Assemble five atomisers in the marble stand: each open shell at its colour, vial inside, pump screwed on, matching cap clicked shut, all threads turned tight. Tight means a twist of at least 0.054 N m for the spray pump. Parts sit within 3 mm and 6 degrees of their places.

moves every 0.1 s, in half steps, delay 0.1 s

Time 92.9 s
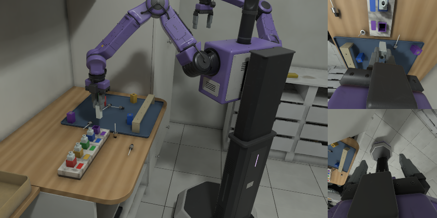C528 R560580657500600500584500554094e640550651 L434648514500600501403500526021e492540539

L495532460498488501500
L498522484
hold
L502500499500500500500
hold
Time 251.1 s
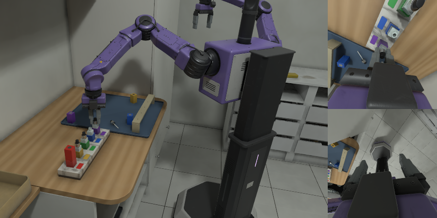C528 R560580657500600500584500554094e640550651 L433661507500600500400500496019e482566562

L500500500500648500500
L500500500500648500500e500500500
L500500500500648500500
L500500500500648500500e499500498
L500500500500648500500
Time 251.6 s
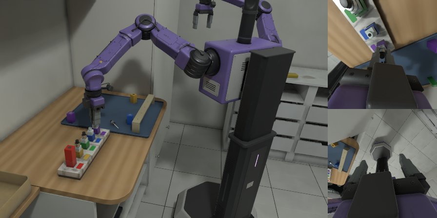C528 R560580657500600500584500554094e640550651 L433661507500600500452500588019e482565561

L500500500500648500500e499498498
L500500500500648500500
L500500500500648500500e501494496
L500500500500648500500e501496496
L500500500500648500500
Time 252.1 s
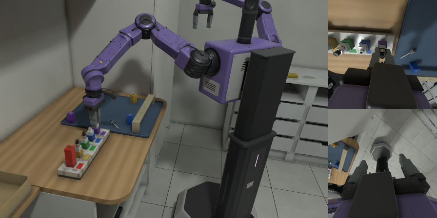C528 R560580657500600500584500554094e640550651 L433661507500600500549500587019e482564560

L500500500500648500500e499498496
L500500500500648500500
L500500500500648500500e498494494
L498500501500648500500
L498500501500648500500e500492492
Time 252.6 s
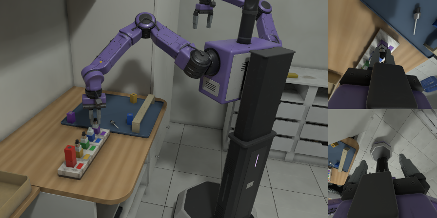C528 R560580657500600500584500554094e640549651 L433661507500600500600500505019e482562559

L498498501500640500500
L500498500500604500500
hold
hold
hold
